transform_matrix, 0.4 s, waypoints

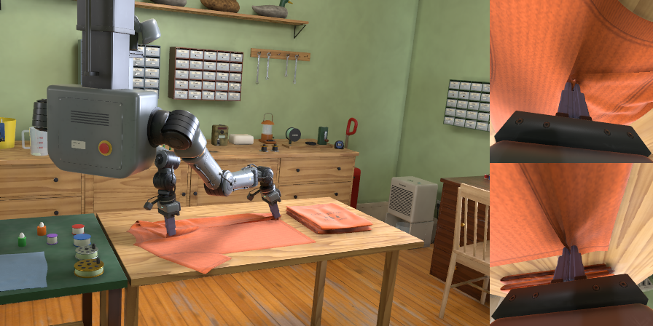R 689 -453 29, 27 -29 -92, 75 66 1, 3. L 272 -126 30, 8 -13 -99, 64 76 -5, 3. Base. Camera -1396 -862 692, 94 26 -20, 28 -96 7
right matrix: -0.605 0.750 0.266 0.689 0.691 0.661 -0.293 -0.453 -0.396 0.006 -0.918 0.029; gripper: 0.003
left matrix: -0.762 0.643 0.078 0.272 0.632 0.764 -0.133 -0.126 -0.145 -0.052 -0.988 0.030; gripper: 0.003
base: 0.000 0.000 0.000

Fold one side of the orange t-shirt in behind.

right matrix: -0.606 0.749 0.267 0.687 0.690 0.662 -0.293 -0.455 -0.396 0.006 -0.918 0.029; gripper: 0.015
left matrix: -0.762 0.643 0.077 0.272 0.631 0.764 -0.134 -0.126 -0.145 -0.053 -0.988 0.030; gripper: 0.016
